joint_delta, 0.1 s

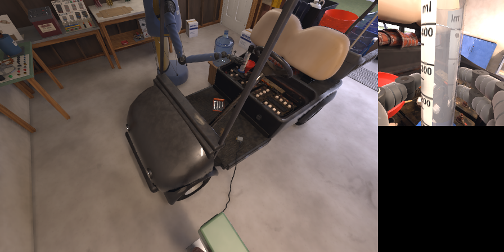R joints 23 32 -18 86 19 -29 108, 1052 -530 742, 95 -30 -7, -28 -94 21, 50, tips 0 -39 176, 15 33 178, -15 34 178. Torso joints 515. Base. Camera 685 -2346 1822, -10 58 -81, 99 16 0

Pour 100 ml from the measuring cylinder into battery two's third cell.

R517502473489504470446485t500527492i500476493m500476493 B500500500
